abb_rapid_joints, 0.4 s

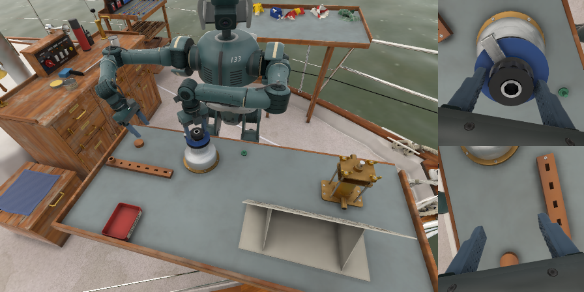R joints 105 75 -100 108 -64 80 -59, 409 -293 1060, 0 42 -91, 100 0 0, 69. L joints 98 7 -87 95 -82 93 -44, 387 -48 1067, 0 1 -100, -74 67 1, 65. Torso joints 436. Base. Camera 997 249 1724, -63 -21 -75, -26 96 -5
T_ROB_R: MoveAbsJ [104.9,75.2,-100.5,107.8,-64.0,79.6,-59.3], vmax, fine, tool0;
T_ROB_R: g_MoveTo 69.3;
T_ROB_L: MoveAbsJ [98.2,7.3,-87.4,94.9,-81.5,93.4,-44.2], vmax, fine, tool0;
T_ROB_L: g_MoveTo 64.8;
Set_torso [436.3];
Set_base [0.0,0.0,0.0];

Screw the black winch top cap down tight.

T_ROB_R: MoveAbsJ [104.9,75.1,-100.5,107.7,-64.0,79.6,-59.3], vmax, fine, tool0;
T_ROB_L: MoveAbsJ [101.0,7.6,-90.1,94.9,-79.0,90.6,5.9], vmax, fine, tool0;
Set_base [-0.1,0.1,0.0];
